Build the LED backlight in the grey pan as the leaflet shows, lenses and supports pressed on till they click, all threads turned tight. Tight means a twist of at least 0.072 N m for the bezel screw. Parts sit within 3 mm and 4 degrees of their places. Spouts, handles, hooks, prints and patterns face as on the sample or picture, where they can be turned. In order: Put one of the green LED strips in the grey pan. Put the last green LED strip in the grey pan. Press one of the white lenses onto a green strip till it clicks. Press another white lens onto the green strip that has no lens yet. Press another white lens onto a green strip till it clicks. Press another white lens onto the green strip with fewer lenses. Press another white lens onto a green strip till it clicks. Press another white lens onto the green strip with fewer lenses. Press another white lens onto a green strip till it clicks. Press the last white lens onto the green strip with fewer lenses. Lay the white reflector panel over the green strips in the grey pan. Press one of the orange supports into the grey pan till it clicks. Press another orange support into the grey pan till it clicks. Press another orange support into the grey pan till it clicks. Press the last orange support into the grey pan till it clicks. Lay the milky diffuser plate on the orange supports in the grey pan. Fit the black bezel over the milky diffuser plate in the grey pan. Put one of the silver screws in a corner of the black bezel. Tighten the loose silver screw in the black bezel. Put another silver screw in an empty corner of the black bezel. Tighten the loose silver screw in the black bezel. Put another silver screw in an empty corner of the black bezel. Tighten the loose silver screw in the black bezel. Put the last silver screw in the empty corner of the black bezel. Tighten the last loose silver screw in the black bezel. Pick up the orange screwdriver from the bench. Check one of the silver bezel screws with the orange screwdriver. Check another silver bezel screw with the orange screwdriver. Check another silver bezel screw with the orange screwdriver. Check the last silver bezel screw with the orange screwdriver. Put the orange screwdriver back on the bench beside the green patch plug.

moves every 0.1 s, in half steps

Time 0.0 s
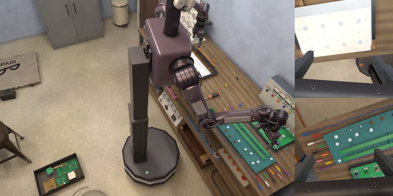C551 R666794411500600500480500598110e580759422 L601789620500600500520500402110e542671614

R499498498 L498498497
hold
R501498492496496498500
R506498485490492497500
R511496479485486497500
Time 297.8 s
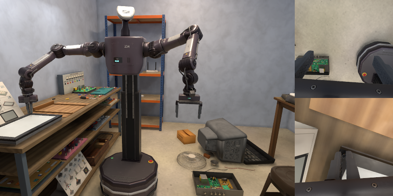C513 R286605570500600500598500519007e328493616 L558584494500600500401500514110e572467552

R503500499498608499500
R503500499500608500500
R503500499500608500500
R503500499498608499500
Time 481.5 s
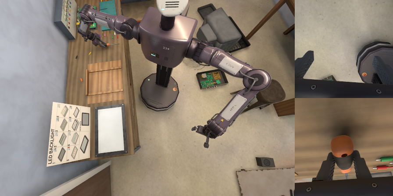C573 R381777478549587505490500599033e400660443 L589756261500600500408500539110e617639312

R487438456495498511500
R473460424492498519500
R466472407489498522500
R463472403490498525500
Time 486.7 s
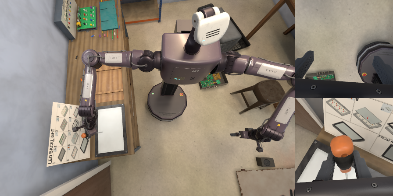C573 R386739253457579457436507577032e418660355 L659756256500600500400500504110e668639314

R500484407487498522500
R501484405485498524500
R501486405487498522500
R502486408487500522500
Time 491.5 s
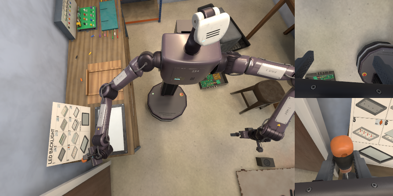C573 R392735218426561471461497592032e433691321 L659756256500600500400500504110e668639315

R543500501508466489500
R543500501507466490500
R545500502506464492500
R544500504506464492500
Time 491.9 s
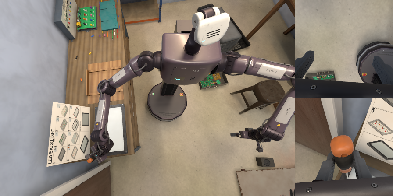C573 R402735218441568457438496578032e429691327 L659756256500600500400500504110e668639315

R544500504505464493500
R543500501503462492500
R543498501502462494500
R544498504501464496500
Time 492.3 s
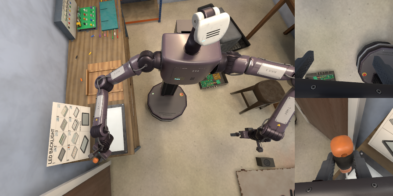C573 R412735218459572444418498558032e426687333 L659756256500600500400500504110e668639315

R544498504498464496500
R545498502498462496500
R545498502498462496500
R544498504497462498500
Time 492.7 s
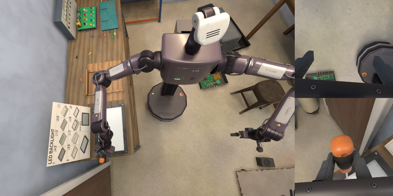C573 R422736218478573435405501532032e423684339 L659756256500600500400500504110e668639315

R545498505494462498500
R545496505492464497500
R545496505491464499500
R545496505491464499500
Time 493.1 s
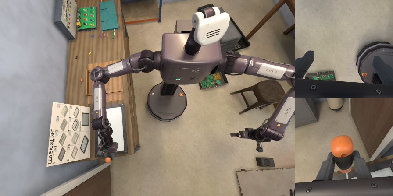C573 R430735218496570429400503508032e421680343 L659756256500600500400500504110e668639315

R545496505491464499500
R543496506488464499500
R544494507486464500500
R546496508486466500500
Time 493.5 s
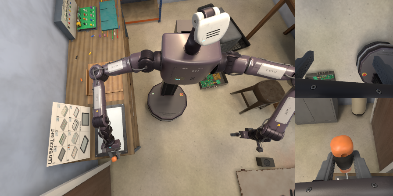C573 R442735219520563425403503477032e420678346 L659756256500600500400500504110e668639315

R541494507486468500500
R533496506488474499500
R524496505490482500500
hold
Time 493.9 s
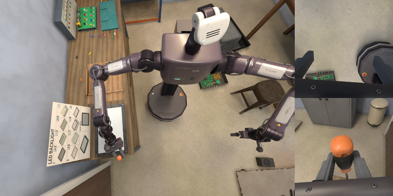C573 R449734219535556425409499458032e420679346 L659756256500600500400500504110e668639315

hold
R500496503500500500500
hold
R499498504
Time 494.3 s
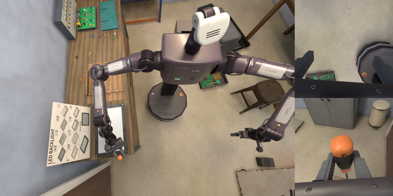C573 R449734219535556425410499457032e420679346 L659756256500600500400500504110e668639315

R500504510500496500500
R501510516500492500500
R502512518501490498500
R500510517500492497500
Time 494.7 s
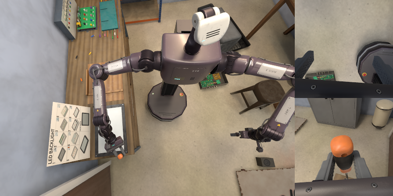C573 R450736222539556427412500452032e420678347 L659756256500600500400500504110e668639315

R500512510498496499500
R501514506500498500500
R502512504
R500508503
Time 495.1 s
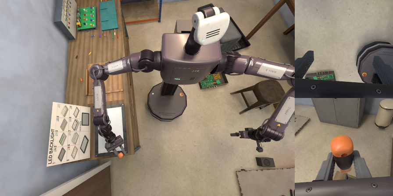C573 R450739223541556428413500451032e420679347 L659756256500600500400500504110e668639315

R500510503500506500500
R499510502500514500500
R499512502500522500500
R497512500502530501500
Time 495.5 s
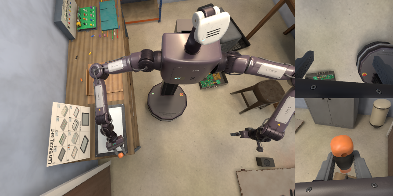C573 R450739223534555424409499459032e420678348 L660756256500600500400500504110e668639314

R496512502503534500500
R495512504501534498500
R497512505501536498500
R497512505503536500500
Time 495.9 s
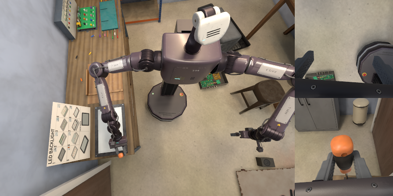C573 R449739222514555417401499483032e420678350 L660756256500600500400500504110e667639314

R496512502504536498500
R495512504502536497500
R497512505501536498500
R497512505501530498500
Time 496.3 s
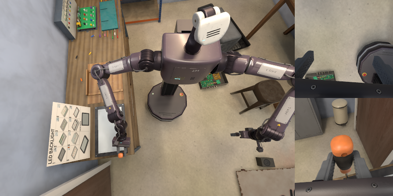C573 R449739222492555417400499509032e421682348 L660756256500600500400500504110e667639314

R499508504502506497500
R499504504502482497500
R499496504501478498500
R499484504503486500500
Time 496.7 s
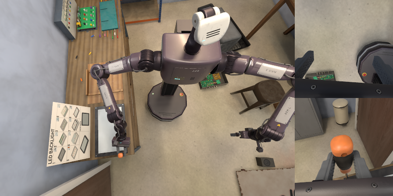C573 R448739222497555416400500503032e420680349 L659756256500600500400500504110e668639314

R496472499
R492466494
R495478497
hold
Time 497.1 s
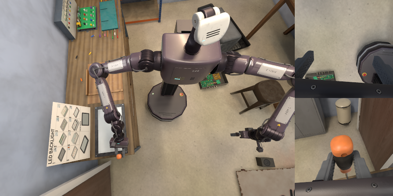C573 R447734221499556417400500501032e420678349 L659756256500600500400500504110e668639315

hold
hold
hold
R498498520500492500500
R494498543502484501500
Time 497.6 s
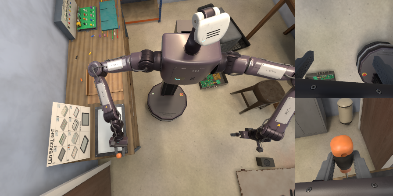C573 R447734224502556417400500497032e419675350 L659756256500600500400500504110e668639315

R489500568503476502500
R486500586506468502500
R487500594508464503500e508380520
R487500594508464503500
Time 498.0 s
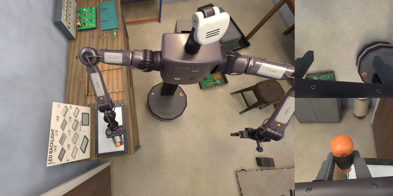C573 R444735242520560423404499473032e419649355 L659756256500600500400500504110e668639315

R484500594504466501500
R484500594504464501500
R486500596503464500500
R486500596501464498500
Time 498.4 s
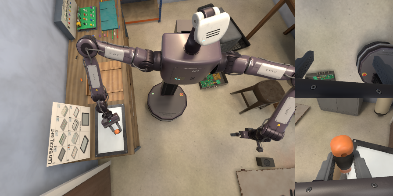C573 R441735263540562433414500449032e424633358 L659756256500600500400500504110e668639315

R484500594501464498500
R483500596500464500500
R483500596498464499500
R486500596498464496500
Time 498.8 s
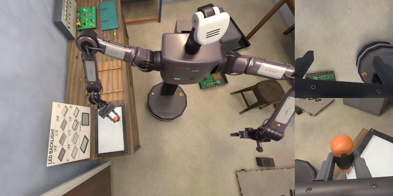C573 R438734284557562446431500427032e426627359 L659756256500600500400500504110e668639314

R486500596496464495500
R483500596496464495500
R483500596496464495500
R485498590497466493500
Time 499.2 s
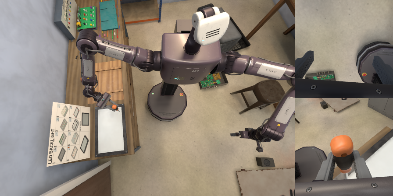C573 R434734305572558462453500412032e426627359 L659756256500600500400500504110e668639314

R489498571496474495500
R494500550498482496500
R498500528
R499498509500498500500
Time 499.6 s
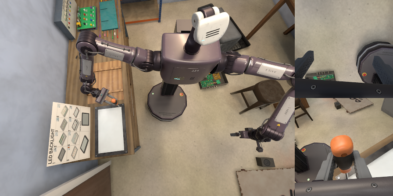C573 R433734314577556469463500407032e426629358 L659756256500600500400500504110e667639314

R502498501
hold
R503500502500498500500
R512504514500494500500
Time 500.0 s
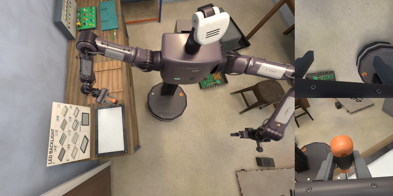C573 R433735314578556471465500406032e426629358 L659756256500600500400500504110e667639314

R521508525498490499500
R526510529500488497500
R526510526501488498500
R517512517
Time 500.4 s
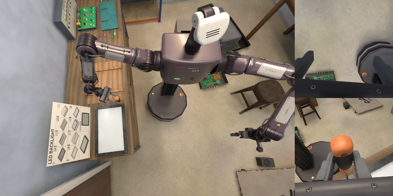C573 R439737319580555477472500404032e426628354 L659756256500600500400500504110e667639314

R507514507500498500500
R500512503
R499510502
R502510501498506499500
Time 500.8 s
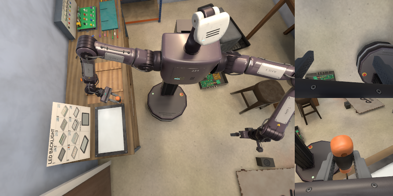C573 R439739320581555477472500404032e425630354 L659756256500600500400500504110e667639314

R502512501499514502500
R500514500500524500500
R498514499502532501500
R497514498502536501500
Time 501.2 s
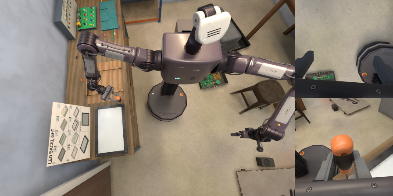C573 R439739319575554462456499410032e425631358 L660756256500600500400500504110e667639314

R496514499502536501500
R496514499503536502500
R496514499504536501500
R496514499504536501500
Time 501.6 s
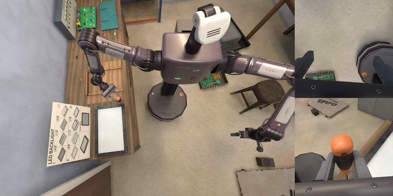C573 R439739319564554445435499424032e425629363 L660756256500600500400500504110e667639314

R494514501504538501500
R494514501503538500500
R494512501503532500500
R496510502504508501500
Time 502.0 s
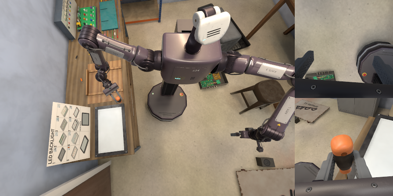C573 R439739318550553432420499440032e426629366 L660756256500600500400500504110e667639314

R498506503504484501500
R499496504504478501500
R500486503502486501500
R500474497
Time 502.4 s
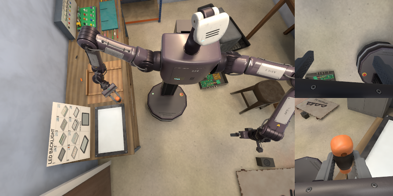C573 R438738318558555440428500431032e427627364 L659756256500600500400500504110e667639314

R500470493
R502480494
R501492498
hold
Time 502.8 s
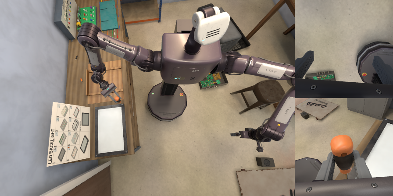C573 R438734317558555440428500431032e429624364 L660756256500600500400500504110e667639314

hold
hold
hold
R483498500500504500500
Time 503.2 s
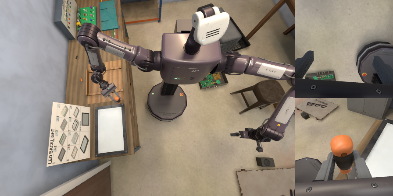C573 R438734317558555439428500431032e429624364 L659756256500600500400500504110e667639314

R459498495502512501500
R433500491502520501500
R414500490502526501500
R404500491502528501500
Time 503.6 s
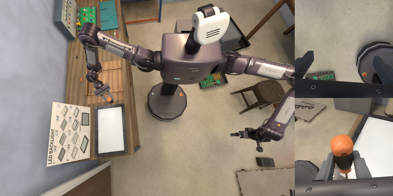C573 R422734315547556432418501443032e428627368 L659756256500600500400500504110e667639314

R401500491500530503500e494526530
R401500491499530502500
R399498490500530500500
R399498490500530500500
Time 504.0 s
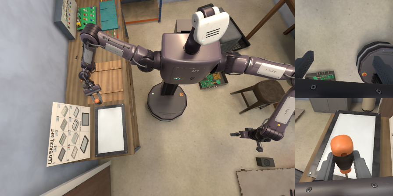C573 R399734313531556423407501463032e426633374 L659756256500600500400500504110e667639314

R401498491499530502500
R404498491497528500500
R410498492497526500500
R430498495497522500500
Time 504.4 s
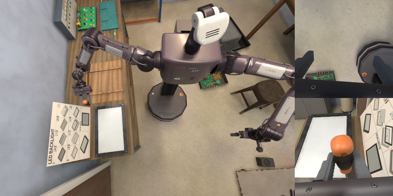C573 R379734311515555418402500482032e424641376 L659756256500600500400500504110e667639314

R453498496499516502500
R478496499
R496498502500502500500
hold
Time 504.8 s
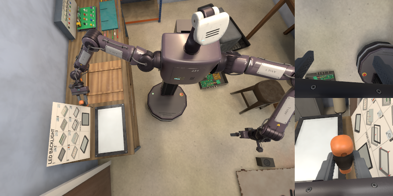C573 R374735310510555417401500488032e423644376 L659756256500600500400500504110e667639314

hold
R511502505500496500500
R520508507500494500500
R523510506500494500500
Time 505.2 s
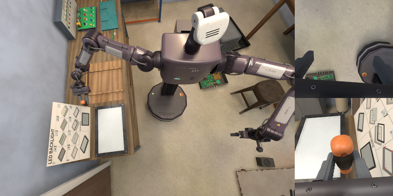C573 R377736311513555417401500485032e423644376 L659756256500600500400500504110e667639314

R521508505500494500500
R514510505
R505512503
R500512503
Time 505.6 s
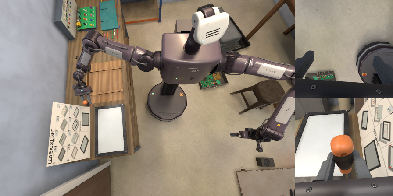C573 R379739311515555418402500483032e423645375 L659756256500600500400500504110e667639314

R502510501
R502512501500506500500
R499516502500512500500
R499518502503522500500
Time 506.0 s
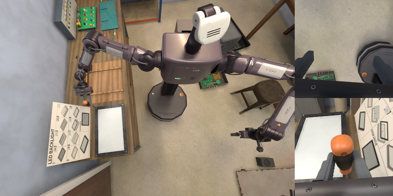C573 R379739311509553416401499489032e422645375 L660756256500600500400500504110e667639314

R498518503503530500500
R498518503504534498500
R497518505505534496500e511476515
R497518505503534495500
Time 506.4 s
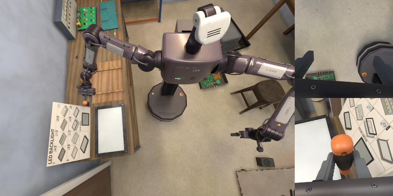C573 R378739311487553416401499514032e425639378 L660756256500600500400500504110e667639314

R498518506503534495500
R499518504505534496500
R499518504503534495500
R498518506503534495500
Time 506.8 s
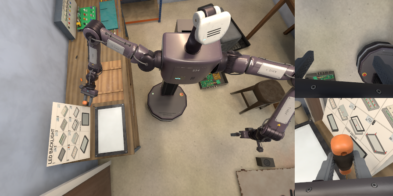C573 R377739311466553422408499539032e428635381 L660756256500600500400500504110e667639314

R501516506503528495500
R502514504503504495500
R504510505503480495500
R504500505503476495500
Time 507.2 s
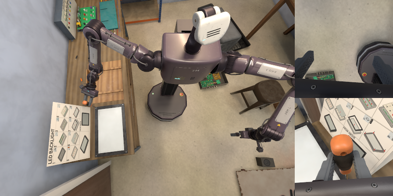C573 R377739311468553422408500538032e428634381 L660756256500600500400500504110e667639314

R502490504504486498500
R496476499503494500500
R491468496
R494478498
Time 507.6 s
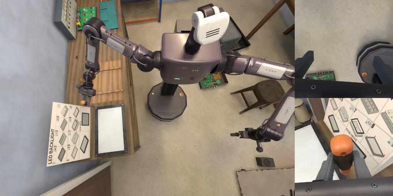C573 R376734311472555422406500534032e429631381 L659756256500600500400500504110e667639314

hold
hold
hold
R502500501500492500500
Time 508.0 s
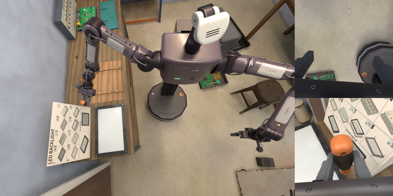C573 R376734310472555421406500533032e430631381 L659756256500600500400500504110e667639314

R503500502500484500500
R505502503500476500500
R506504502499468502500
R506506502499464502500
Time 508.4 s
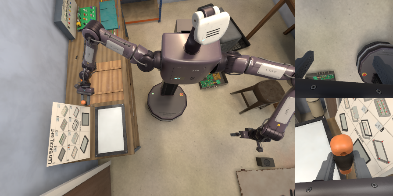C573 R377735310489555417401500513032e427634379 L659756256500600500400500504110e667639314

R508506503498464499500
R508506506500464500500
R507504505500466500500
R507502505500472500500
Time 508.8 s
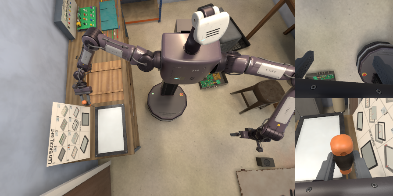C573 R378737311511555417401500487032e424642377 L659756256500600500400500504110e667639314

R505502503500482500500
R503506502500492500500
R502510501
R502510501
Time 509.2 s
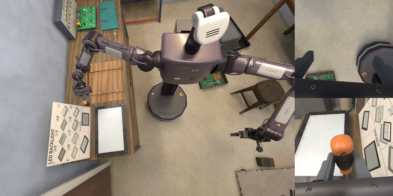C573 R378738311516555418402500481032e422646375 L659756256500600500400500504110e667639314

R502510501
R502510501499506502500
R500508503499512502500
R499508504500522500500
